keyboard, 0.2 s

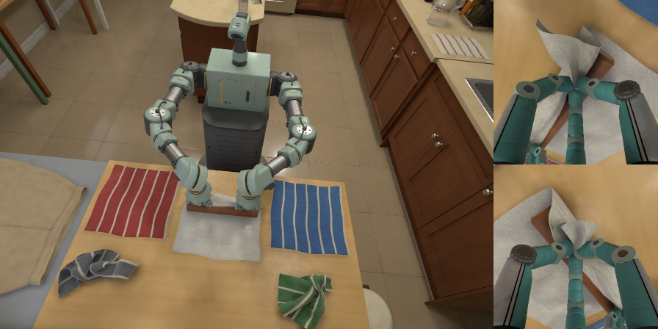R -109 930 475, 2 99 16, 90 -8 43, 4, tips 0 -11 143, 8 5 143, -8 5 143. L 68 930 461, 1 99 16, 83 8 -56, 2, tips 0 10 143, 8 -5 143, -7 -4 143. Base. Camera 1848, 6 82 58, 100 -7 0

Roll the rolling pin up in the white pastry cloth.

R> a1 f2 s3 i1 z7 L> f2 s3 z11
